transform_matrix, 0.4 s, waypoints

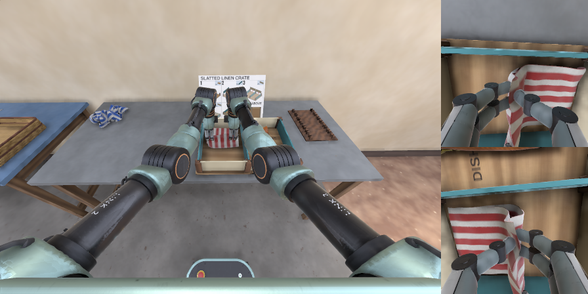R 687 -62 117, 9 0 -100, -100 2 -9, 0, tips 0 -7 142, 12 8 145, -12 7 144. L 685 53 117, 9 -1 -100, 100 0 9, 0, tips 0 8 143, 12 -10 146, -12 -9 145. Base. Head 0 48. Camera 132 0 649, 67 0 -74, 0 -100 0
right matrix: -0.017 -0.995 0.094 0.687 -1.000 0.017 -0.003 -0.062 0.001 -0.094 -0.996 0.117; gripper: 0.000; thumb: 0.000 -0.007 0.142; index: 0.012 0.008 0.145; middle: -0.012 0.007 0.144
left matrix: -0.001 0.996 0.094 0.685 1.000 0.002 -0.008 0.053 -0.008 0.094 -0.996 0.117; gripper: 0.000; thumb: 0.000 0.008 0.143; index: 0.012 -0.010 0.146; middle: -0.012 -0.009 0.145
base: 0.000 0.000 0.000
head: -0.001 0.838

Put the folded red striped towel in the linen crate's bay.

right matrix: -0.016 -1.000 -0.001 0.664 -1.000 0.016 -0.003 -0.063 0.003 0.001 -1.000 0.087; thumb: 0.000 0.015 0.129; index: 0.012 -0.010 0.136; middle: -0.012 -0.010 0.136
left matrix: -0.001 1.000 -0.002 0.663 1.000 0.001 -0.008 0.052 -0.008 -0.002 -1.000 0.088; thumb: 0.000 -0.015 0.129; index: 0.012 0.010 0.136; middle: -0.012 0.011 0.136
